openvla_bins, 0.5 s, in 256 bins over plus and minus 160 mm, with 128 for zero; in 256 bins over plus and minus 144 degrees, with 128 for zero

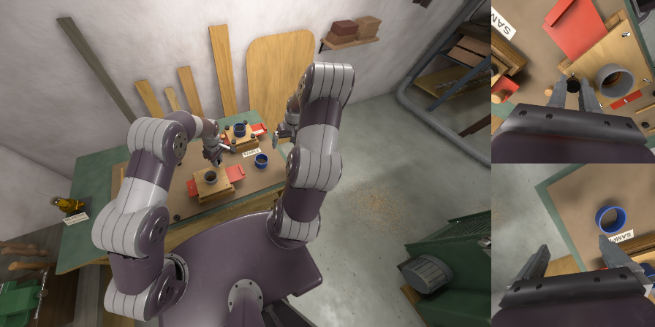R 188 -94 789, 0 53 85, -99 13 -8, 94. L -133 -7 777, 0 54 84, -49 74 -47, 26. Base. Camera 1612, 0 -54 -84

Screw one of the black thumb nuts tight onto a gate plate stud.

128 128 128 128 128 128 255 133 131 131 128 115 108 1 128 128 128
